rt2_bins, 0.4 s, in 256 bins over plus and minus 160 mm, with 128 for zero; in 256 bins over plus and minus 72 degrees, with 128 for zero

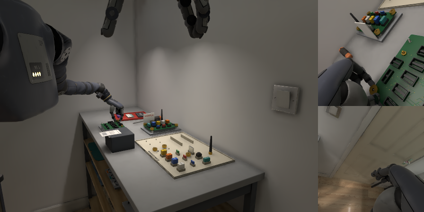R 400 -269 454, 0 0 -100, 100 0 0, 96, tips 15 -12 123, 21 106 124, 4 106 125, -13 107 122, -28 104 102. L 213 747 41, 0 0 -100, -100 1 0, 7, tips 16 -32 124, 16 -62 125, 7 -45 63, -10 -43 56, -22 -42 50. Base. Camera 390 -574 414, 6 97 -21, 100 -6 0

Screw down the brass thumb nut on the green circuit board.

0 128 128 128 128 128 128 0 128 128 128 128 128 128 128 128 128 128 128 128 128 128 128 128 128 130 128 128 128 255 128 132 129 127 122 130 128 128 128 128 128 128 128 128 128 128 128 128
